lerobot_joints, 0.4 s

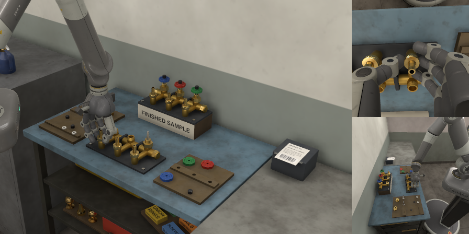R joints -22 30 3 130 -9 23 -103, 421 162 58, -1 0 -100, -56 83 1, 23, tips 0 -22 175, 30 13 175, 0 25 179, -30 14 176. Torso joints 810. Base. Camera 324 -1283 917, 22 85 -48, 97 -24 2
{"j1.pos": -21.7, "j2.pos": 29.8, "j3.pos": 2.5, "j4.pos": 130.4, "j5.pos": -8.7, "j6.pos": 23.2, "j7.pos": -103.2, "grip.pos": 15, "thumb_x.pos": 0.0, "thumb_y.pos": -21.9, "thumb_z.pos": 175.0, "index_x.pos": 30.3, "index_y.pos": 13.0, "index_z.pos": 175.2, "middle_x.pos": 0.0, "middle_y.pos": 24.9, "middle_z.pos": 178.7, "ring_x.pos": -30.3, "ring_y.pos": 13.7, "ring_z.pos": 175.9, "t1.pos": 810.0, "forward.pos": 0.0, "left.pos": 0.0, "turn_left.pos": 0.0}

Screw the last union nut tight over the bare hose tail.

{"j1.pos": -32.9, "j2.pos": 29.8, "j3.pos": -9.5, "j4.pos": 131.1, "j5.pos": 8.2, "j6.pos": 23.1, "j7.pos": -68.3, "grip.pos": 6, "thumb_x.pos": 0.0, "thumb_y.pos": -9.8, "thumb_z.pos": 171.0, "index_x.pos": 30.3, "index_y.pos": 11.7, "index_z.pos": 175.5, "middle_x.pos": 0.0, "middle_y.pos": 9.9, "middle_z.pos": 174.7, "ring_x.pos": -30.3, "ring_y.pos": 13.2, "ring_z.pos": 175.8, "t1.pos": 809.8, "forward.pos": -0.1, "left.pos": 0.0, "turn_left.pos": 0.0}
